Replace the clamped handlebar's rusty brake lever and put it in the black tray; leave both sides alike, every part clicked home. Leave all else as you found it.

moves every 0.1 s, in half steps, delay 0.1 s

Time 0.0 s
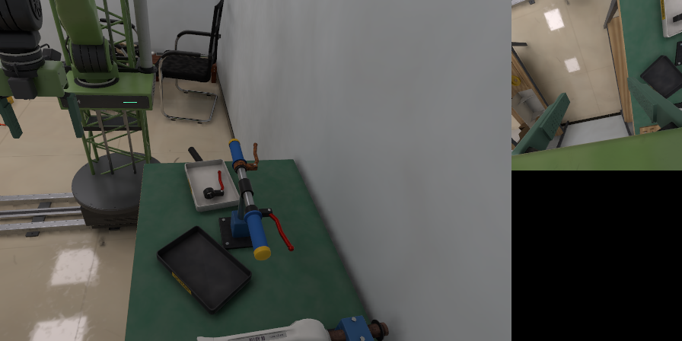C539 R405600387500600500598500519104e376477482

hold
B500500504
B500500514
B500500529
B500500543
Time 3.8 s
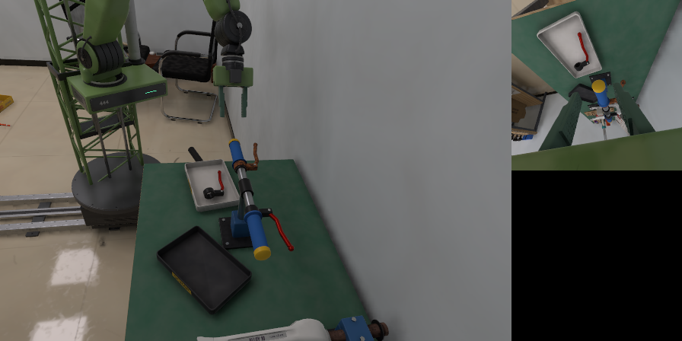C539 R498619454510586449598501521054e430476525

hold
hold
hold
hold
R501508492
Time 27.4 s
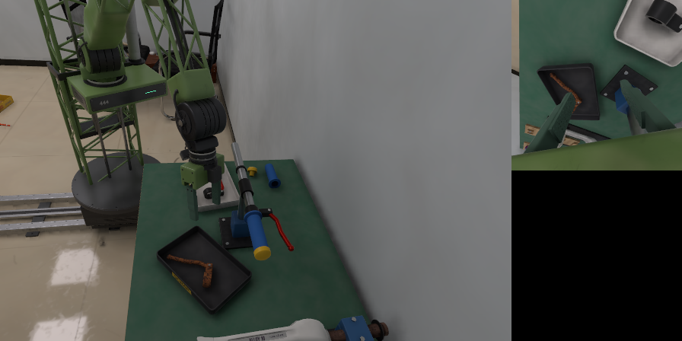C539 R485652397510596474562514577079e432505472

R489498569493526488500
R490500557494522489500
R492502548495518491500
R496500542495516494500
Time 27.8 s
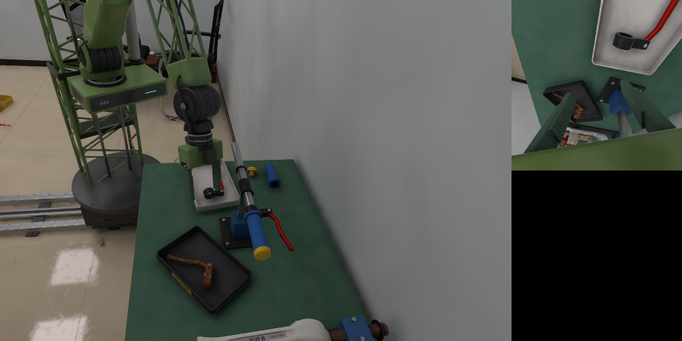C539 R483652408513594468573513567079e432499480

R495500535496514495500
R494502531498512494500
R496504527498512494500
R497502528496510495500
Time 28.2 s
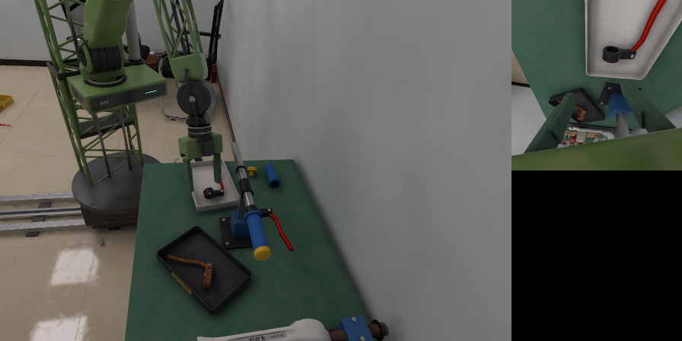C539 R483653415514592464580511559079e433496484

R497502525496510495500
R496502524498510494500
R499504524498510494500
R500504526498508494500
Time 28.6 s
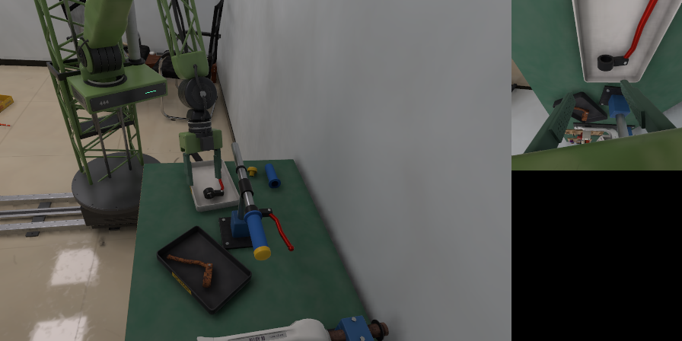C539 R482653420515591462584509553079e434495487

R499504527498508494500
R499504527498510494500
R503504529498512494500
R502506532496512493500
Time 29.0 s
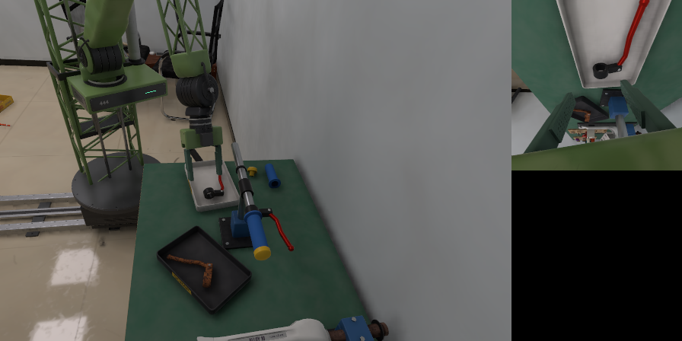C539 R482654427516590458589506546079e435494490

R505508537495514491500
R506510542495514491500
R510508538497514490500
R511506530498512491500
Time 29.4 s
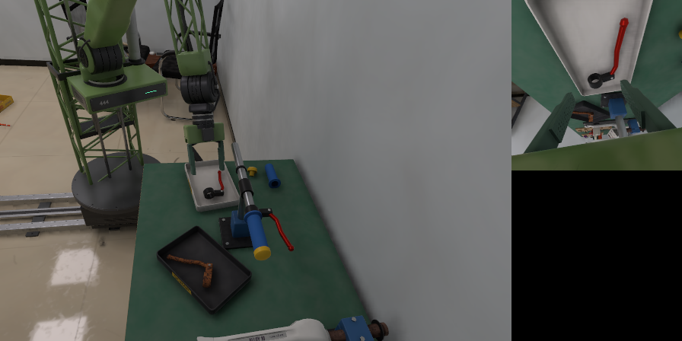C539 R484656434517587454592502538079e439494494

R507504518
hold
hold
hold
hold
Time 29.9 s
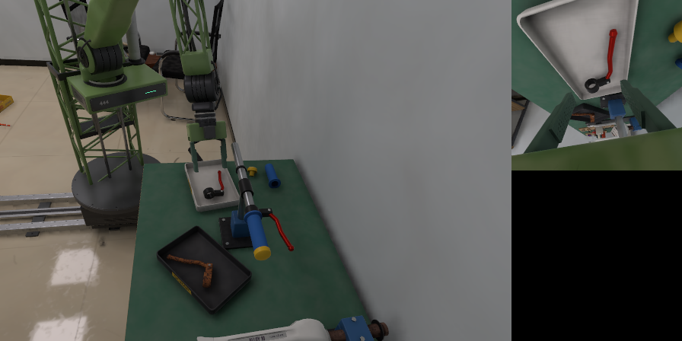C539 R484656437518587454593500536079e441494495

R502506493
R507514484
R512530467500502500500
R515542455
R516550450
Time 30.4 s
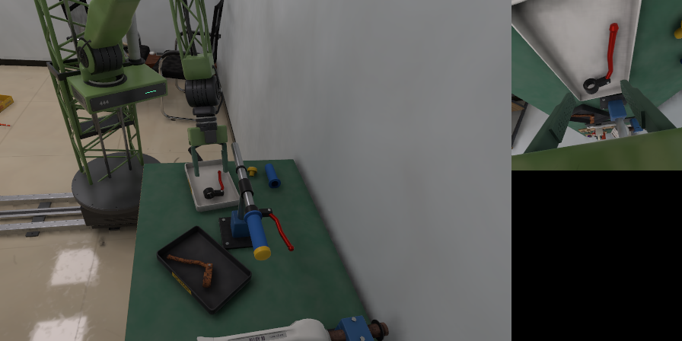C539 R486660432517587453594500535079e444500490

R516552456
R512540470
R507526484
R503510495
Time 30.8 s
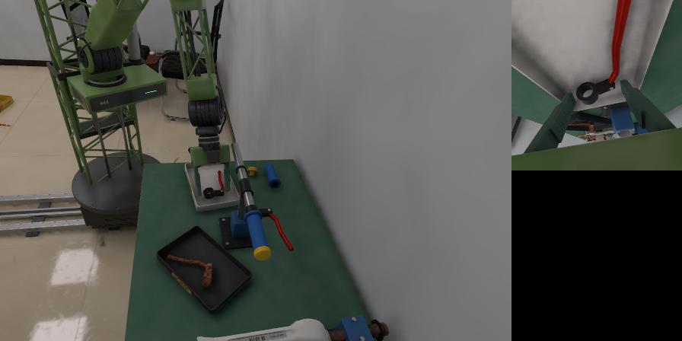C539 R489670424517587454594500535079e448508482

hold
hold
hold
hold
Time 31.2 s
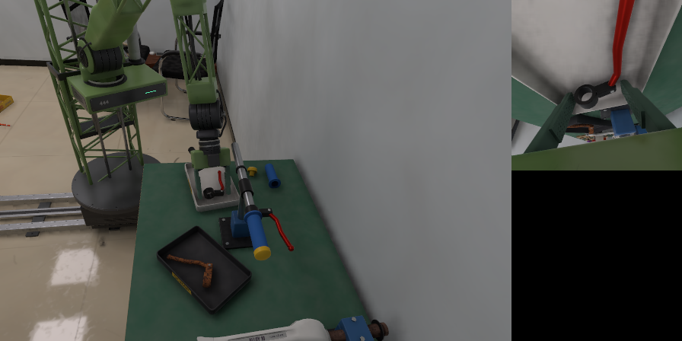C539 R489671423517587453594500535079e448508482

R500500500500500500460
R500500500500500500460
R500500500500500500460
R500500500500500500460
R500500500500500500490
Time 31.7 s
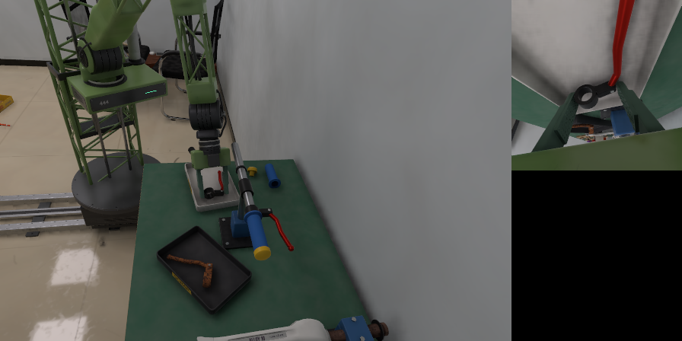C539 R489671423517587453594500535064e448508482

R500500500500500500490
R498492504500500500490
R495480509
R496464527503502497500
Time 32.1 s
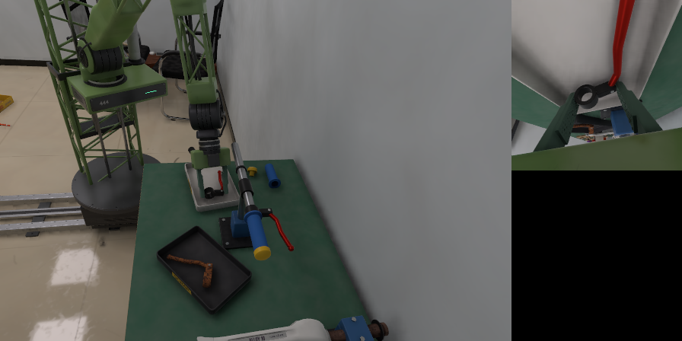C539 R489670424517587453594500535063e447507483

R498448548509506495500
R502440563512508496500
R506442565515508496500
R511452558515508496500
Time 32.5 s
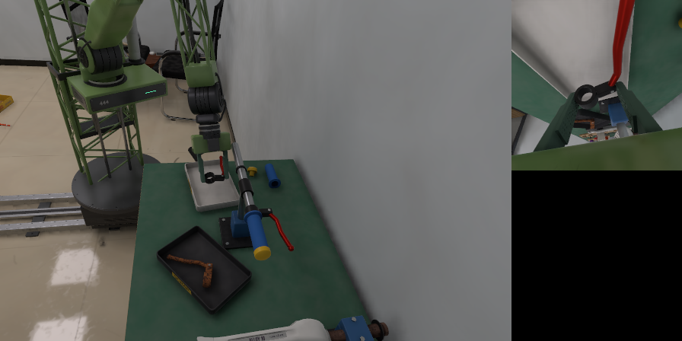C539 R489659434518589458595495531063e442496494

R514458548512506496500
R513466538509504495500
R513472528507504496500
R513474523507504499500
